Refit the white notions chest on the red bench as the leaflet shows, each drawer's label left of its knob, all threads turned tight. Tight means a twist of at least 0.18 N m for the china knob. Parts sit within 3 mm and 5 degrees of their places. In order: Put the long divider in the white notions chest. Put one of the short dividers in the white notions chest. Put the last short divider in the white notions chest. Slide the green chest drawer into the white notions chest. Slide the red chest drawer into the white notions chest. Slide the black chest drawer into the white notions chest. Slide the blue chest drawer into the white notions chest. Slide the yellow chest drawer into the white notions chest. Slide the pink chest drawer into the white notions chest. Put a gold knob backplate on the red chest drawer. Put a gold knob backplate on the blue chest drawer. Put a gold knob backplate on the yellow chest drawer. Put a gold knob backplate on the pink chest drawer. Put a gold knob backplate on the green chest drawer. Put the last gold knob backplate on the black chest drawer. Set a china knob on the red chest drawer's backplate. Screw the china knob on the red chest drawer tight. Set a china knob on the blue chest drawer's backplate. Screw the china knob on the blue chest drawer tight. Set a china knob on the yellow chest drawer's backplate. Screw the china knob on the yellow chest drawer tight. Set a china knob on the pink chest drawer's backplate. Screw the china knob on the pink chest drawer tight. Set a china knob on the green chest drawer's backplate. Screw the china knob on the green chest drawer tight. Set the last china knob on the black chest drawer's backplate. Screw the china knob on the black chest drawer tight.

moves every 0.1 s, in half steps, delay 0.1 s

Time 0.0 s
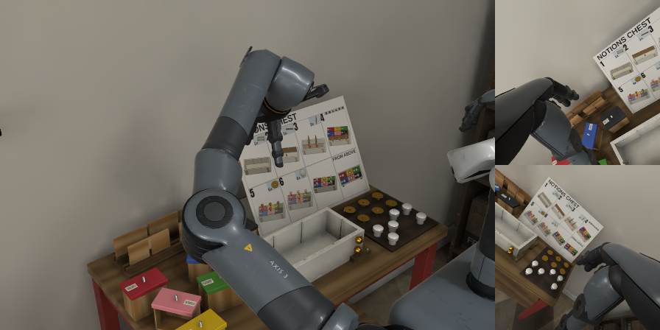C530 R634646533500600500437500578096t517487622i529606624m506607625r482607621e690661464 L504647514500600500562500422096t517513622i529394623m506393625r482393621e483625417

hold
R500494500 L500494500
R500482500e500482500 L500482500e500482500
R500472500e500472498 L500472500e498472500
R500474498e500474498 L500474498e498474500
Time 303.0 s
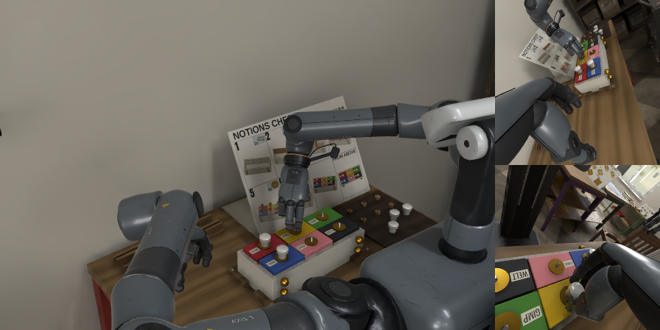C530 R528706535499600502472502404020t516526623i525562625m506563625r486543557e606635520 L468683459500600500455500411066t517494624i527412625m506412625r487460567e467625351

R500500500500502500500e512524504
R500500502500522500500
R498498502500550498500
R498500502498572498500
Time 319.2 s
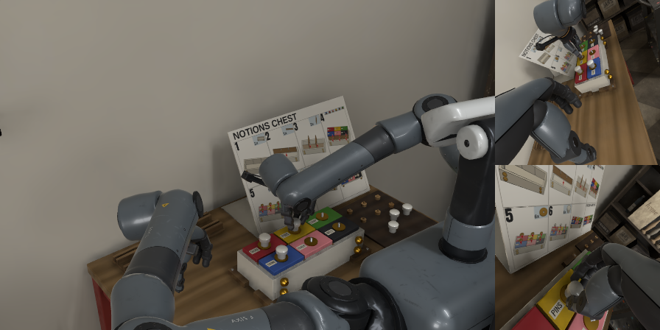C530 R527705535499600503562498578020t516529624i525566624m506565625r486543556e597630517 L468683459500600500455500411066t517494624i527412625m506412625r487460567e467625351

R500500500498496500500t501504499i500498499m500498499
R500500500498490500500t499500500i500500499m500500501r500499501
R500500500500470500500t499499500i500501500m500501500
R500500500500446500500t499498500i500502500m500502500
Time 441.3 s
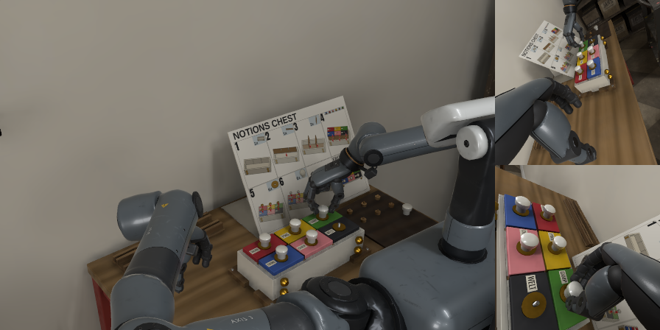C530 R547705549501600502402501521021t516528623i525565625m506564624r487542557e647629512 L468683459500600500455500411066t517494624i527412625m506412625r487460567e467625351

R498498500500564502500
R498500500500570500500
R498500500500584500500
R498500500502594502500e465510519
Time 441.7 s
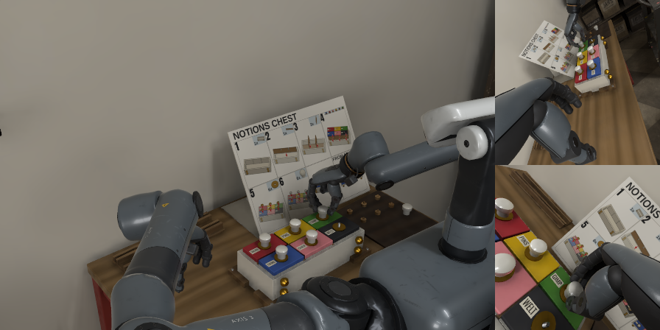C530 R547705549501600501426500567020t516528623i525565625m506564624r486542557e649629511 L468683459500600500455500411066t517494624i527412625m506412625r487460567e467625351

R498500500502598500500t503508499
R498500500500598500500
R498500500500598500500e421504526
R500500500500598498500
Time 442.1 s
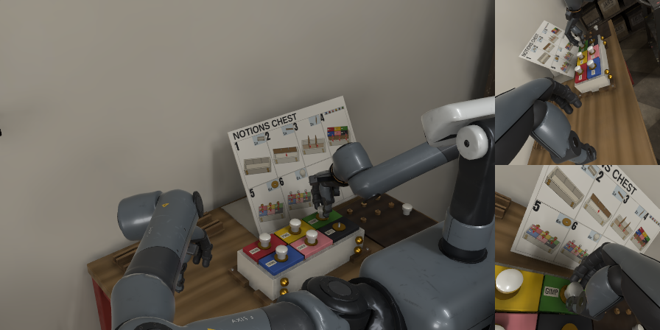C530 R547705549500600501489499599021t515527624i525564625m506564625r486542557e639631516 L468683459500600500455500411066t517494624i527412625m506412625r487460567e467625351

R498500500500596498500
R500500500500598498500t505508498m500496498e414506511
R502500500500598498500
R502498498500574498500
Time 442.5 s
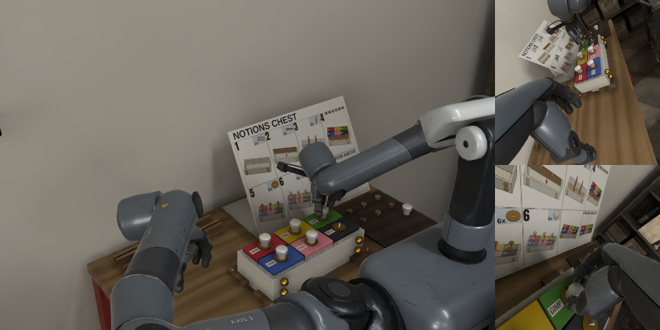C530 R546705549499600502559499581020t516527624i525562625m506566625r486542557e620633520 L468683459500600500455500411066t517494624i527412625m506412625r487460567e467625351

R502500498500536498500i500499500m500494498
hold
hold
hold
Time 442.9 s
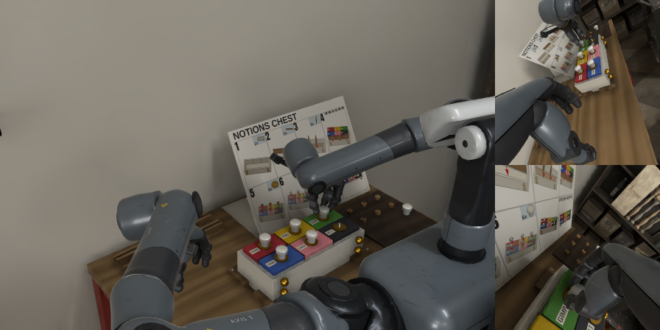C530 R546705550500600502577498564018t519529623i525560624m506567625r486542557e612635520 L468683459500600500455500411066t517494624i527412625m506412625r487460567e467625351

R502500496498492500500t500503499m500496499
R502500496498482500500t499500500m500499500
R504500496500460500500t500499500i500501500m500501500
R504500496500434500500t500498500i500502500m500502500e552486498
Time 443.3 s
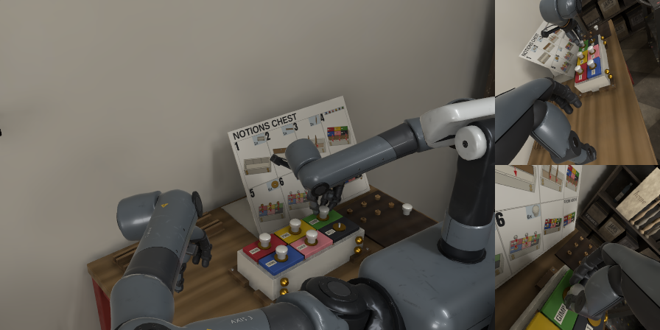C530 R546705550500600502570498571019t519528623i525561625m506567625r486542557e613634520 L468683459500600500455500411066t517494624i527412625m506412625r487460567e467625351

R504500498498412500500t499498500i500503500m500503500
R502500498498400500500t499498500i500503500m500503500
R502502498500394502500t499498500e595492481
R500500498500392502500t499498500
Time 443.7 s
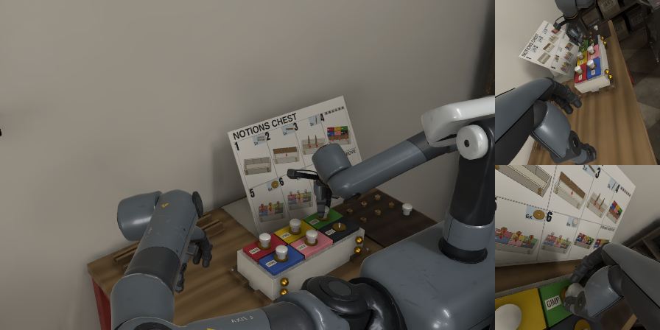C530 R546705549501600502512498599026t519525623i525565625m506570625r486542557e628632519 L468683459500600500455500411066t517494624i527412625m506412625r487460567e467625351

R500498498500392500500
R500498498500398500500e571490470
R500498498500434502500t500501500i500503500r500499502
R500496500t500501500
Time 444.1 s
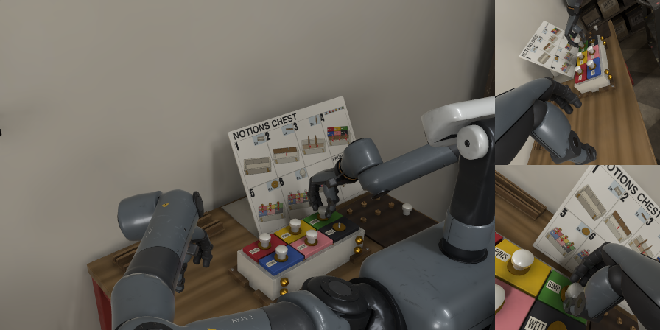C530 R547705549501600502442499582028t518524623i525565625m506570625r486542557e645631513 L469683459500600500455500411066t517494624i527412625m506412625r487460567e467625351

hold
Rr500500501
hold
hold
R504500500
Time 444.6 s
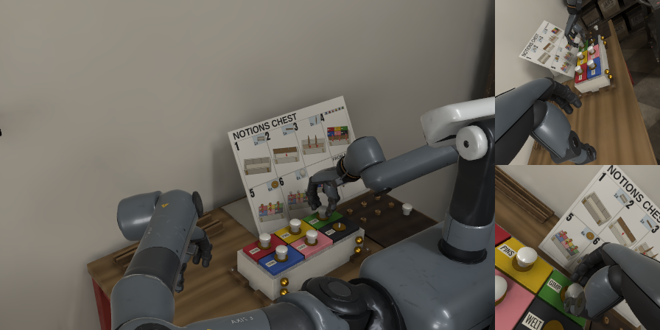C530 R546705549500600502439499579028t519524624i525568625m506570625r487541559e646630512 L468683459500600500455500411066t517494624i527412625m506412625r487460567e467625351

hold
Rt499500500i500501500r500500502
Rm500499500r500499504
Ri500501500r500499505
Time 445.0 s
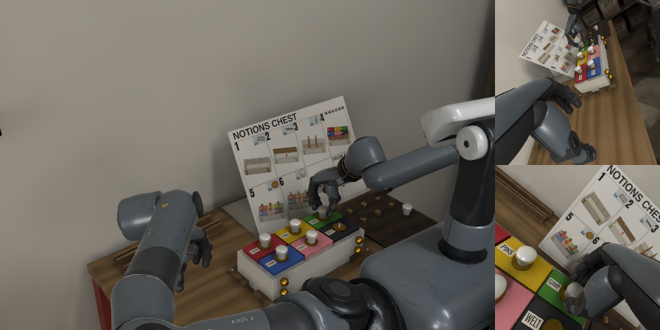C530 R547705549500600502439499579028t518525623i525568625m506570625r487541560e647630512 L468683459500600500455500411066t517494624i527412625m506412625r487460567e467625351

Rt499500500i500501500r500499505
Rt499505500i500495500m500494500r500500504
hold
Ri499495500m500494500r500500501
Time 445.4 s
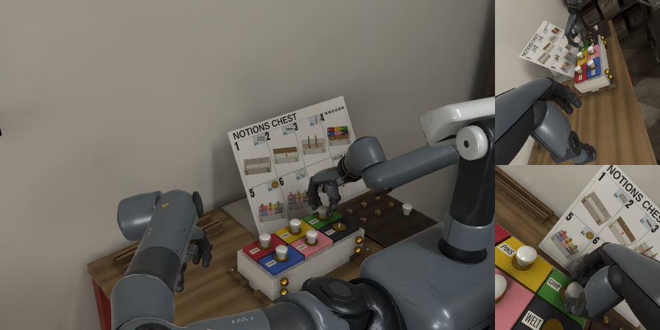C530 R547705549500600502439499579027t517525623i525568625m506568625r487540566e647630512 L468683459500600500455500411066t517494624i527412625m506412625r487460567e467625351

Rt500501500i500499500m500498499
R502500500t501511497i500494498m500494497r500500499
Rt502522493i499489497m500489495r500500497
Rt503530489i499486495m500486494
Rt503528489i499486495m500486494r500500497
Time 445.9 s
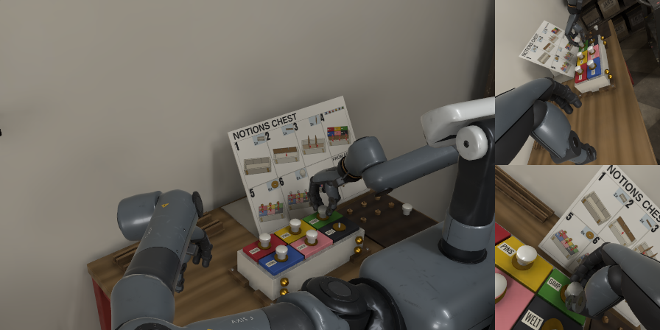C530 R547705549500600502438499579019t517529623i525564625m506564625r487540565e647630512 L468683459500600500455500411066t517494624i527412625m506412625r487460567e467625351

R500498500500502500500t503529489i499485495m500485494r500500497
R500500500500506500500r500500497
R500500500500518500500t504528489r500500497
R500500500500534500500
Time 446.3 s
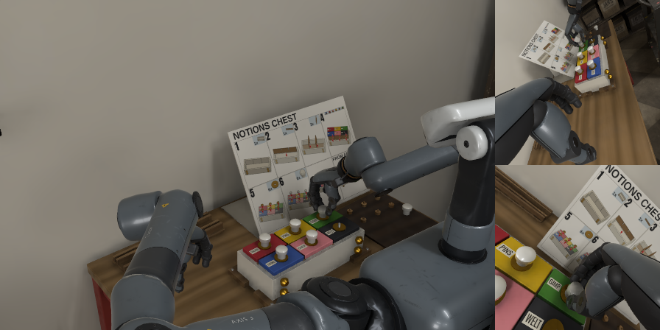C530 R547705549500600502442499581018t516529623i525564624m506564625r487540561e647630512 L468683459500600500455500411066t517494624i527412625m506412625r487460567e467625351

R500500500500542500500r500501497
R500500500500546500500
R502500502500546500500
R502500502500546500500t508529489m500484493r500501498
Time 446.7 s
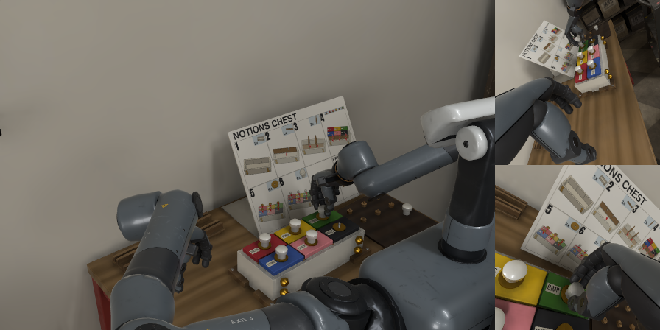C530 R546705549500600502470498595018t513529623i525563624m506565625r487541558e642631515 L468683459500600500455500411066t517494624i527412625m506412625r487460567e467625351

R502502500500546498500e460496513
R502502500500546498500
R504502500500548500500t511529489r500501500
R504500500500548500500
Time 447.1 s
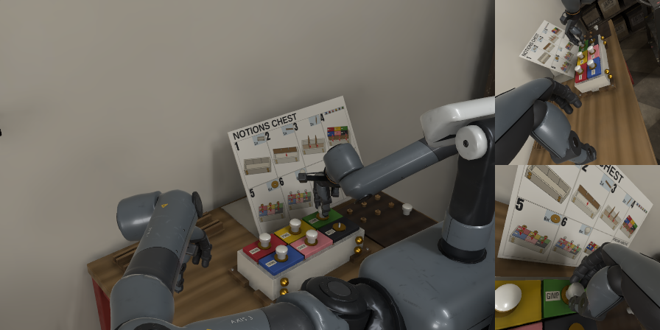C530 R546705549500600502503498600018t511529623i525562624m506565625r486542556e634631517 L468683459500600500455500411066t517494624i527412625m506412625r487460567e467625351

R504500500500536498500
R504502500500518498500t513529489
hold
R504500498
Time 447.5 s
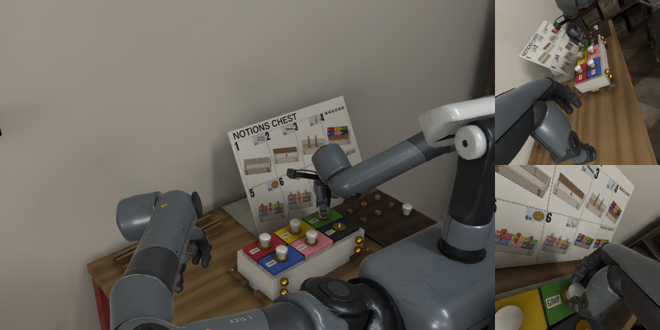C530 R546705549500600502523498597018t511529623i525562624m506566625r486543557e628632519 L468683459500600500455500411066t517494624i527412625m506412625r487460567e467625351

Rt514530489
hold
Rt512525492i499489497m500485494
R504502498500490500500t505511498i500495499m500494498
R504502500500474500500t499500500i500500499m500501500
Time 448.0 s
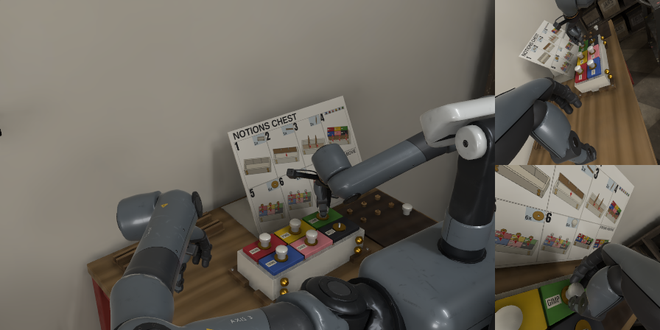C530 R546705549500600502522498598019t512529623i525562625m506566625r486543557e628632519 L468683459500600500455500411066t517494624i527412625m506412625r487460567e467625351

R502500500498466500500t500499500i500501500e528494493
R502500500498466500500t500499500i500502500m500502500
R498500500500476500500t500499499i500502500m500503500
Rt500496499i500504500m500505500
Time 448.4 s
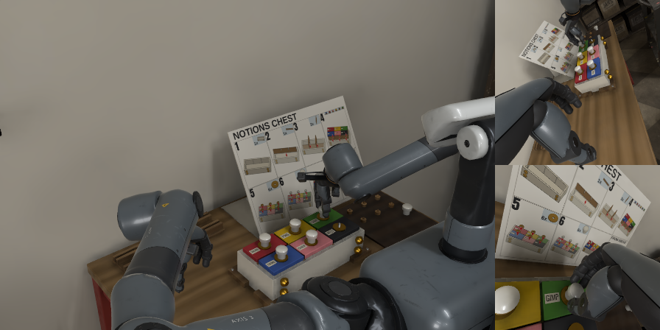C530 R547705549500600502499498600024t512526624i525564625m506567625r486543557e633632518 L469683459500600500455500411066t517494624i527412625m506412625r487460567e467625351

Rt502495500i501506500r500498504
Rt504496500r500497507 L498500498
Rt504499500m500500499
R500498500t503500500i500502500m500501499r500499506
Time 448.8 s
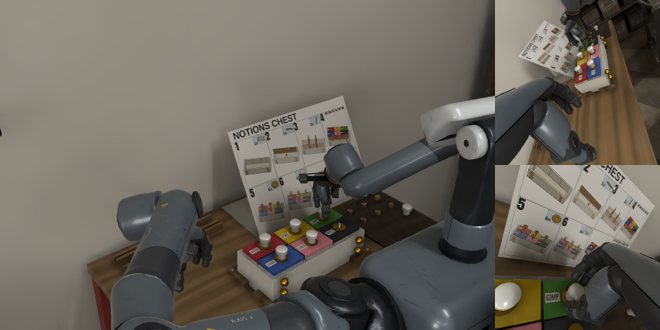C530 R546705549501600502497498600033t515521623i526570625m506572625r487540562e634632517 L468683459500600500455500411066t517494624i527412625m506412625r487460567e467625351

R504474502500498500500t501497500i500504500m500504499
R510446504500494500500t501497501i500504500m500504500
R536450515500480500500
R567470532500462500500 L502498500
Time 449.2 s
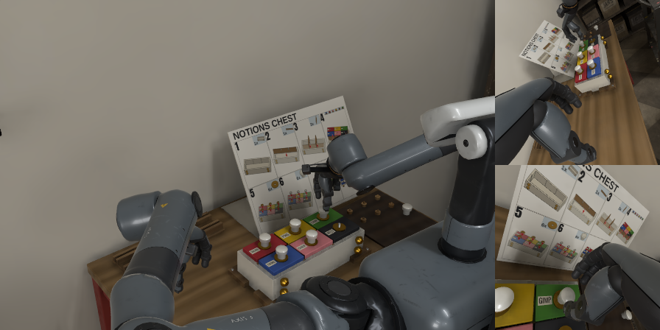C530 R548698550500600502493498600039t517519623i526574625m506575624r487540566e636629516 L468683459500600500455500411066t517494624i527412625m506412625r487460567e467625351

R587488543500454500500 L504498502
R591496545500452500500
R589500545498450500500
R587500543500450500500r500500501
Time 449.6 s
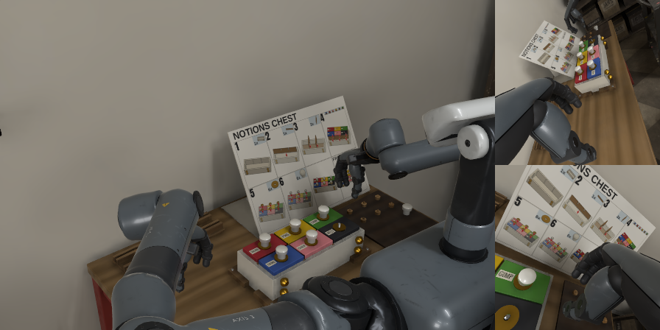C530 R567695559501600502459499591040t517519624i526575625m506575624r487540566e657628505 L469683459500600500455500411066t517494624i527412625m506412625r487460567e467625351

R589500543500450498500
R591500545500450498500
R587498545500450500500
R585498543500450498500
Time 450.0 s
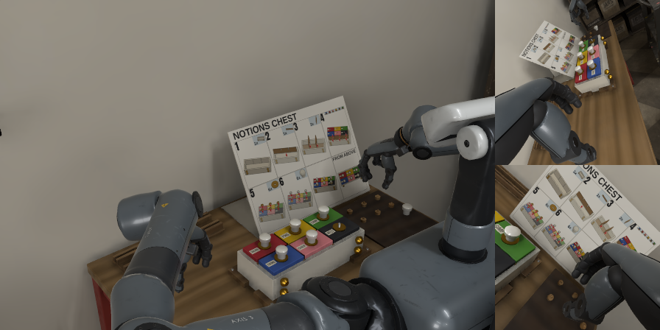C530 R587696567501600502429499570040t517519624i526575625m506575624r487540567e669627494 L468683459500600500455500411066t517494624i527412625m506412625r487460567e467625351

R585498543500450498500
R585500541500450500500
R577514536500452500500
R567536534500458500500e473506533
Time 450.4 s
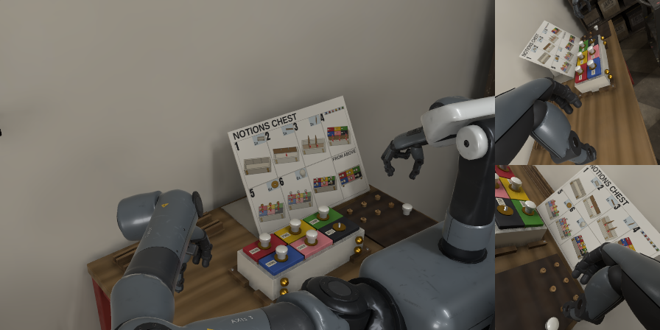C530 R607696576501600502408500540040t517519624i526575625m506575624r487540567e670627492 L468683459500600500455500411066t517494624i527412625m506412625r487460567e467625351

R543562521498472500500e471506533
R516578508
R502578500
R500560498
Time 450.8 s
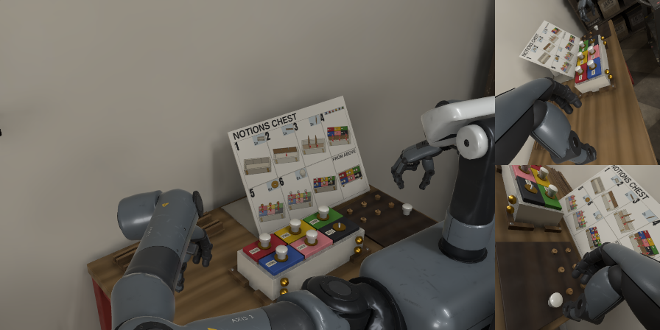C530 R614710580501600501403501524040t517519624i526575625m506575624r487540567e665629499 L468683459500600500455500411066t517494624i527412625m506412625r487460567e467625351

R500536498
hold
hold
hold
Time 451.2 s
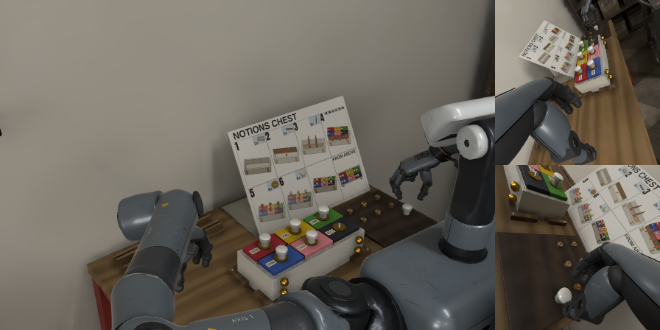C530 R615716580501600502403501524040t517519624i526575625m506575624r487540567e663631501 L468683459500600500455500411066t517494624i527412625m506412625r487460567e467625351

hold
R500500500
hold
R498500500
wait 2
R500522500
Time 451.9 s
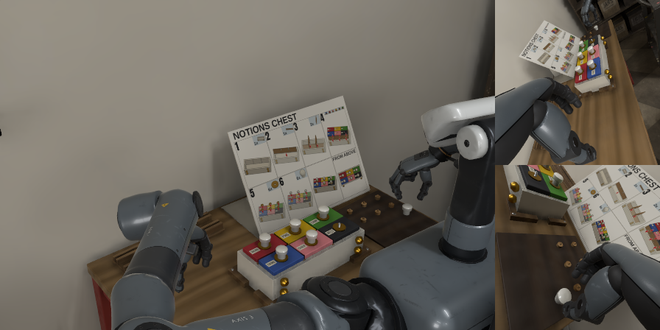C530 R614716580502600502403501524040t517519624i526575625m506575624r487540567e663631501 L468683459500600500455500411066t517494624i527412625m506412625r487460567e467625351

R500544502
R500550502500500502500
R500542500
R500522500
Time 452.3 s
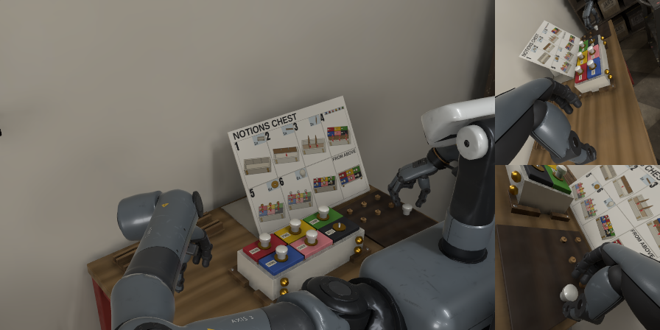C530 R614724580501600502403501524040t517519624i526575625m506575624r487540567e661634504 L468683459500600500455500411066t517494624i527412625m506412625r487460567e467625351

R500506500
hold
hold
Rt500504500i500498500m500497500
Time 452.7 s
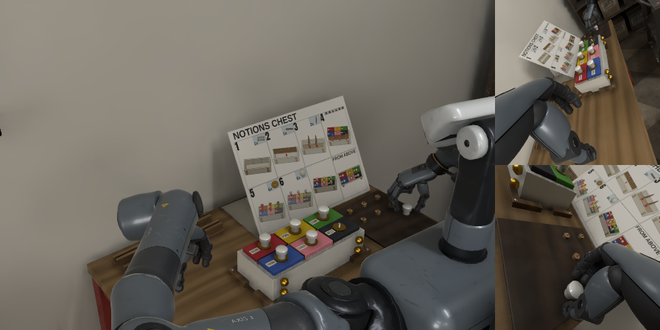C530 R614727580501600502403500524040t517519624i526575625m506575624r487540567e660635505 L468683459500600500455500411066t517494624i527412625m506412625r487460567e467625351

Rt500506500i500495500m500495500
hold
Rt500505500i500495500m500495500
Rt500505500i500495500m500495500
Rt500505500i500495500m500495500
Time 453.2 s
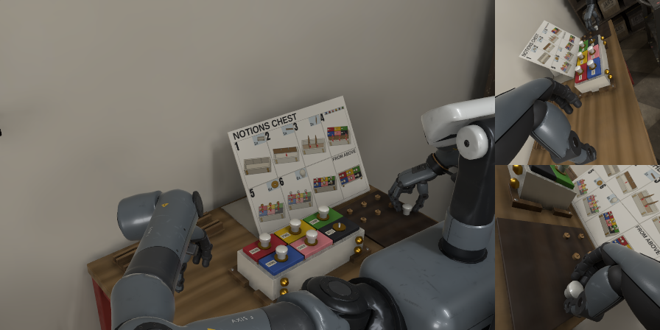C530 R614727580501600502403500524029t517524624i526570625m506570624r487540567e660635505 L468683459500600500455500411066t517494624i527412625m506412625r487460567e467625351

Rt500505500i500495500m500495500
Rt500500499i500501500m500495500
Rt500503499i500499500m500499500
Rt501508498i500497499m500499499r500500498
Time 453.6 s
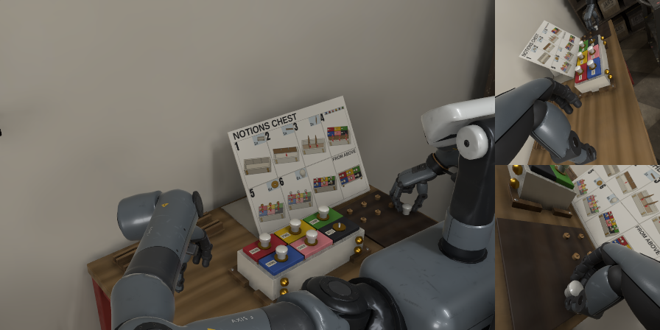C530 R614727580501600502403500524023t517527624i525567625m506565625r487540567e660635505 L468683459500600500455500411066t517494624i527412625m506412625r487460567e467625351

Ri500496499r500500497
Rm500498499
Rr500500497
Rr500500497
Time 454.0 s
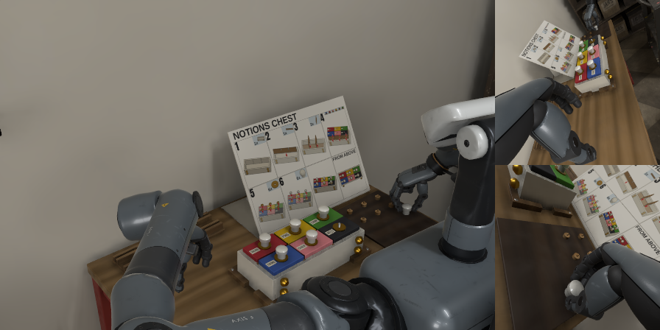C530 R614727580501600502403500524022t517528624i525567625m506565625r487540564e660635505 L468683459500600500455500411066t517494624i527412625m506412625r487460567e467625351

Rr500500497
R500496498
R500474500m500497499r500501498
R500446500r500501498
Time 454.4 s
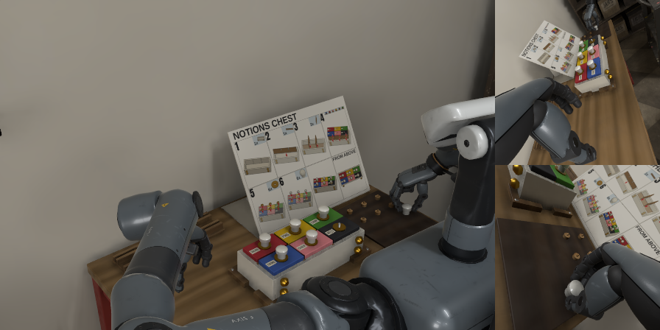C530 R614726580501600502403500524022t517528624i525567625m506565625r487540561e661635505 L468683459500600500455500411066t517494624i527412625m506412625r487460567e467625351

R500424500i500496499e515472478
R502412500500500498500r500501498e515470476
R500408500
R498410500500498500500
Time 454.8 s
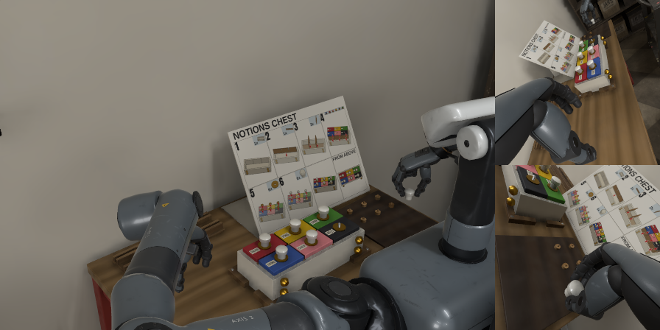C530 R614711580501600502403500524022t517528624i525567625m506565625r487541559e664630500 L468683459500600500455500411066t517494624i527412625m506412625r487460567e467625351

R490412494500492500500t500508498
R477420481500484500500
R449450460500466500500
R426482442500450498500i500495499r500501499
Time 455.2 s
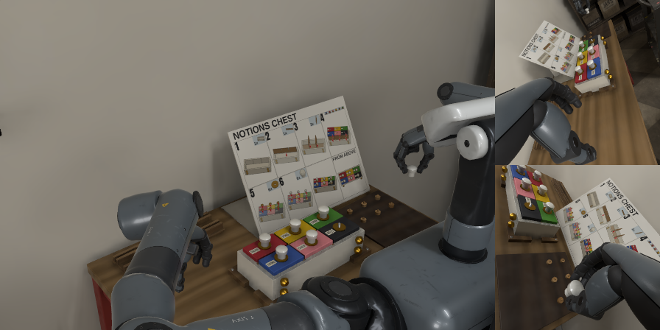C530 R612693578501600502402500519021t516528624i525567625m506565625r487542558e666627496 L468683459500600500455500411066t517494624i527412625m506412625r487460567e467625351

R416500433500444498500m500496498
R414502433498442500500t501507499i500496499m500497499
R414502433498442502500t501506499e459492533
R416500433498442502500m500498499r500500501
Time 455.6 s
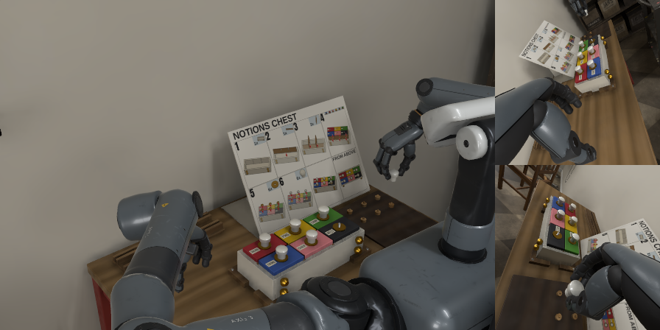C530 R594690565501600502402502478021t516528624i525567625m506565624r486543557e662626501 L468683459500600500455500411066t517494624i527412625m506412625r487460567e467625351

R416498433500442500500r500499501
R416500433498444500500m500497499
R416500433498444500500e435498536
R418504435500444500500t501508498e429498534
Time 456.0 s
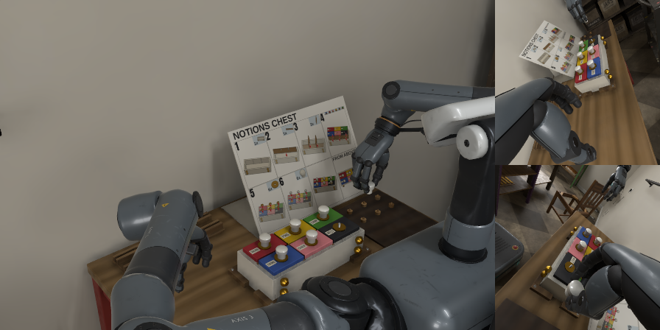C530 R574690551500600502421501438021t516528624i525567625m506565624r487542558e651625508 L468683459500600500455500411066t517494624i527412625m506412625r487460567e467625351

R426520444500450500500t501509498i500495499r500501499e431504530 L500500500
R439538452498460502500
R465550471498476502500t501508498m500496499
R490550492r500500499
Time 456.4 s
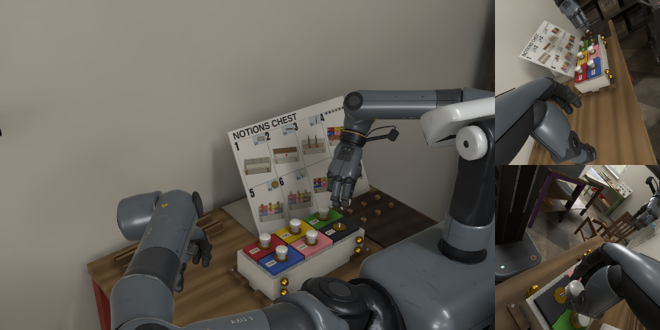C530 R557695539500600502450501413021t517528624i525567625m506565624r486543557e636626515 L468683459500600500455500411066t517494624i527412625m506412625r487460567e467625351

R502532500
hold
hold
hold
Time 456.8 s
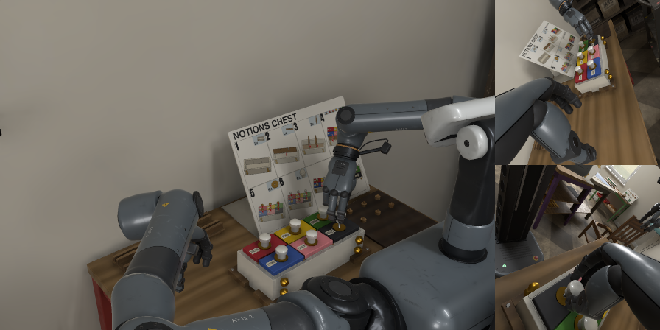C530 R556702538499600501453501412021t517528624i525567625m506565624r486543556e634629517 L469683459500600500455500411066t517494624i527412625m506412625r487460567e467625351

hold
hold
R502502502498500500500
R500506504496500502500 L500500498
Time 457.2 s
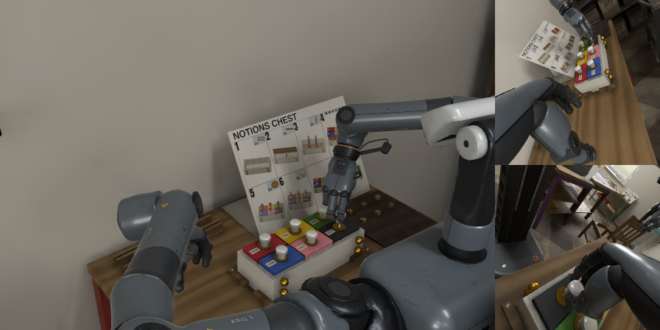C530 R556702538499600501453501412021t517528624i525567625m506565624r486543556e634629517 L468683459500600500455500411066t517494624i527412625m506412625r487460567e467625351

R498508502
R500508500
R500506500t501506499i500496499m500498499r500500501
R502506500
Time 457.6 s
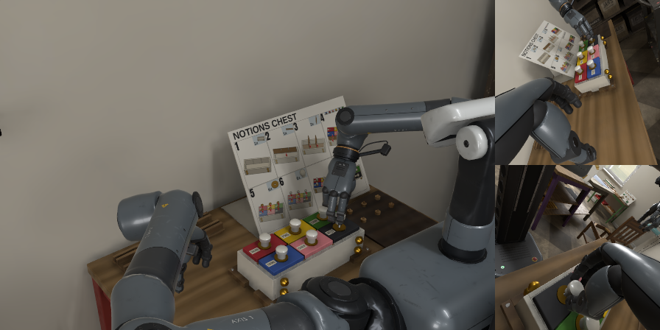C530 R556704538499600499453499412021t517528624i525566625m506565624r486543556e634631517 L468683459500600500455500411066t517494624i527412625m506412625r487460567e467625351

R502508500r500499502
R500508500
R500506500
R500504500
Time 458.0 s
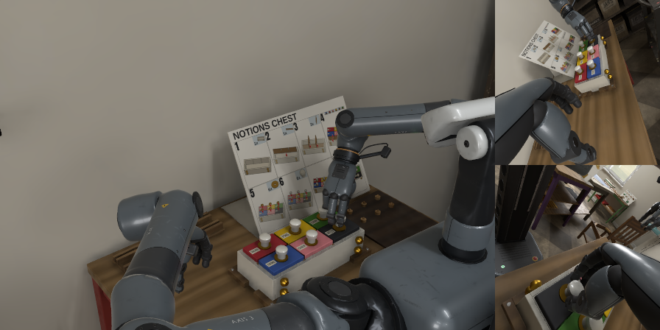C530 R556705538499600500453499412022t517528624i525566625m506565624r487542558e634631517 L468683459500600500455500411066t517494624i527412625m506412625r487460567e467625351

hold
R500502500
L500500502
Rm500497499
R500502500500504500500t501508498
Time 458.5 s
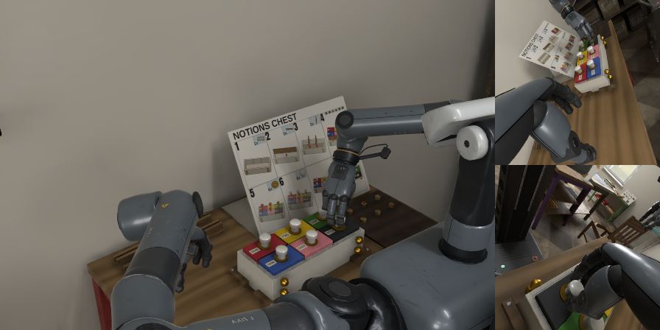C530 R556706538499600500453499412021t517528624i525566625m506565624r487542558e634631517 L468683459500600500455500411066t517494624i527412625m506412625r487460567e467625351

R500502498502528498500i500495499r500501499e520486491
R500502496504554496500
R500500496504576498500r500501498
R500502498502590500500t501509498m500497499e565474466
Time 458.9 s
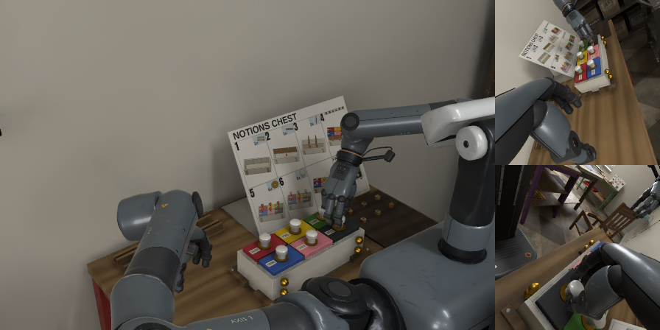C530 R556706538500600502436501423021t516528624i525566625m506565624r487542558e638629515 L468683459500600500455500411066t517494624i527412625m506412625r487460567e467625351

R502502498500590500500
R502502498500586500500
R500502500500578502500e535474469 L500500500
R500502500500566502500
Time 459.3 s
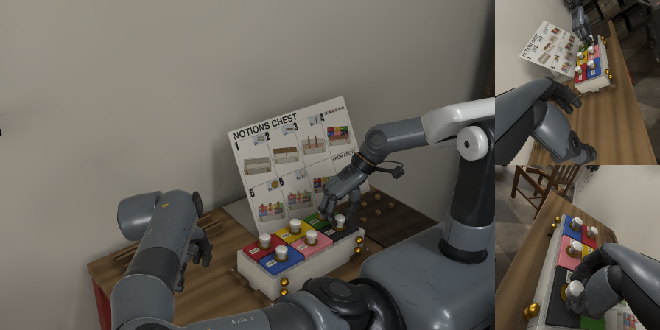C530 R556706538501600502402501479021t516528624i525566625m506565624r486543556e650624508 L468683459500600500455500411066t517494624i527412625m506412625r487460567e467625351

R500502500500558502500
R498502498500558500500e522508489
R498502498500560500500
R498502498502562502500
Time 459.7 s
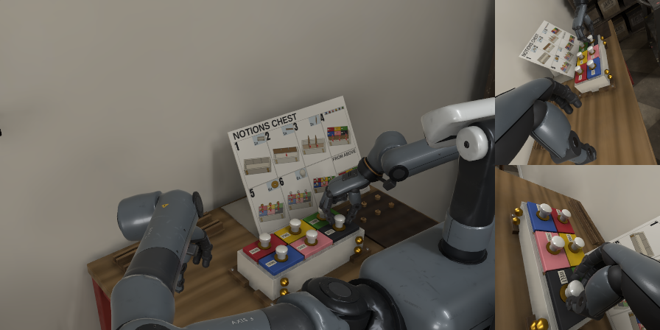C530 R556706538500600501403500525021t516528624i525566625m506565624r486543556e655622504 L468683459500600500455500411066t517494624i527412625m506412625r487460567e467625351

R498502498502566502500t503509498
R498502500500580500500
R498502500500592500500
R496502500502596500500 L498500500
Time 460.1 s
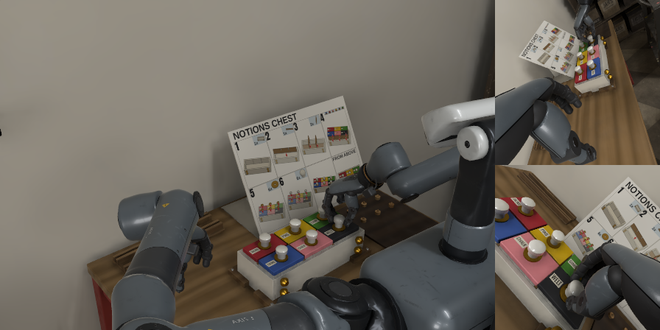C530 R555706537500600501428499570021t516528624i525566625m506565624r486543556e656625505 L469683459500600500455500411066t517494624i527412625m506412625r487460567e467625351

R496502502502596500500e425494540
R498502502500598500500
R498502502500596500500e407488531
R498502502500596498500
